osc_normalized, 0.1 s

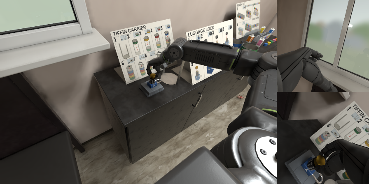R 527 -389 106, 0 0 -100, 96 27 0, 21, tips 12 22 104, 20 56 105, 5 55 105, -8 36 47, -18 35 42. L 339 358 528, 80 -39 -46, -57 -75 -34, 81, tips 13 10 103, 18 -89 104, 3 -89 105, -11 -90 102, -24 -88 86. Base. Head -32 46. Camera 120 -43 525, 59 -37 -72, -53 -85 0

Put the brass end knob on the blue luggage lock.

[-0.002, -0.002, -0.004, 0.000, 0.002, 0.014, 0.83, 0.000, 0.000, 0.000, 0.000, 0.000, 0.000, 0.000, 0.000, 0.000, 0.000, 0.000, 0.000, 0.000, 0.000, 0.000, 0.000, 0.000, 0.000, 0.000, 0.000, 0.000, -1.00, 0.000, 0.000, 0.000, 0.000, 0.000, 0.000, 0.000, 0.000, 0.000, 0.000, 0.000, 0.000, 0.000, 0.000, 0.000, 0.000, 0.000, 0.000, 0.000, 0.000]
